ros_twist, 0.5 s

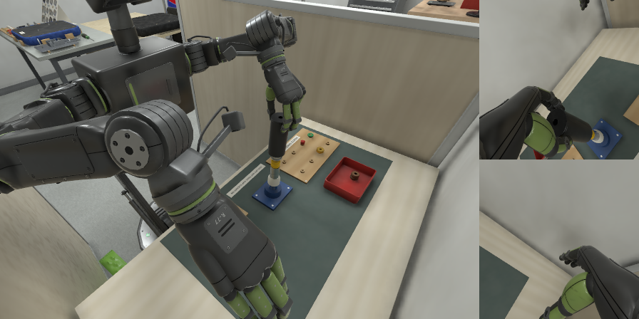R 654 -245 310, 0 0 -100, 100 0 0, 96, tips 15 -12 123, 21 106 124, 4 106 125, -13 107 122, -28 104 102. L 480 111 297, 1 2 -100, -94 33 0, 42, tips 15 -17 124, 24 -73 125, 6 -75 125, -11 -43 56, -22 -42 51. Base. Camera 739 -344 645, -49 55 -68, 77 64 -3

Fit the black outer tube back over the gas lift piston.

right_twist: {linear: {x: 0.000, y: 0.000, z: 0.000}, angular: {x: 0.00, y: 0.00, z: 0.00}}
right_gripper: {position: 0.096}
right_thumb: {thumb_x: 0.000, thumb_y: 0.000, thumb_z: 0.000}
right_index: {index_x: 0.000, index_y: 0.000, index_z: 0.000}
right_middle: {middle_x: 0.000, middle_y: 0.000, middle_z: 0.000}
right_ring: {ring_x: 0.000, ring_y: 0.000, ring_z: 0.000}
right_little: {little_x: 0.000, little_y: 0.000, little_z: 0.000}
left_twist: {linear: {x: -0.002, y: 0.000, z: -0.139}, angular: {x: 0.00, y: 0.00, z: 0.00}}
left_gripper: {position: 0.028}
left_thumb: {thumb_x: 0.000, thumb_y: 0.000, thumb_z: 0.000}
left_index: {index_x: 0.000, index_y: 0.000, index_z: 0.000}
left_middle: {middle_x: 0.000, middle_y: 0.000, middle_z: 0.000}
left_ring: {ring_x: 0.000, ring_y: 0.000, ring_z: 0.000}
left_little: {little_x: 0.000, little_y: 0.000, little_z: 0.000}
cmd_vel: {linear: {x: 0.000, y: 0.000}, angular: {z: 0.000}}
